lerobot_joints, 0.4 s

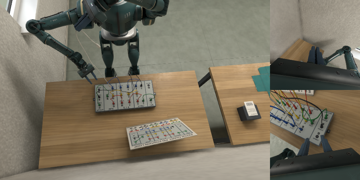R joints 97 77 -122 131 52 -35 35, 415 -225 155, 51 37 -78, 59 -81 0, 38. L joints 137 1 -77 52 125 -66 -4, 428 -168 723, 32 -79 -52, -94 -34 -6, 3. Torso joints 426. Base. Camera 908 -9 1243, -33 8 -94, 11 99 4
{"right_j1.pos": 97.4, "right_j2.pos": 76.6, "right_j3.pos": -122.0, "right_j4.pos": 131.1, "right_j5.pos": 51.9, "right_j6.pos": -35.3, "right_j7.pos": 35.1, "right_grip.pos": 35, "left_j1.pos": 136.7, "left_j2.pos": 0.7, "left_j3.pos": -77.1, "left_j4.pos": 52.1, "left_j5.pos": 125.1, "left_j6.pos": -66.4, "left_j7.pos": -3.8, "left_grip.pos": 3, "t1.pos": 426.0, "forward.pos": 0.0, "left.pos": 0.0, "turn_left.pos": 0.0}

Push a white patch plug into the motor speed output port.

{"right_j1.pos": 97.4, "right_j2.pos": 76.6, "right_j3.pos": -122.0, "right_j4.pos": 131.1, "right_j5.pos": 51.9, "right_j6.pos": -35.2, "right_j7.pos": 35.1, "right_grip.pos": 35, "left_j1.pos": 135.7, "left_j2.pos": -4.1, "left_j3.pos": -76.8, "left_j4.pos": 45.4, "left_j5.pos": 124.3, "left_j6.pos": -66.6, "left_j7.pos": -6.4, "left_grip.pos": 5, "t1.pos": 426.0, "forward.pos": -0.2, "left.pos": -0.2, "turn_left.pos": 0.0}
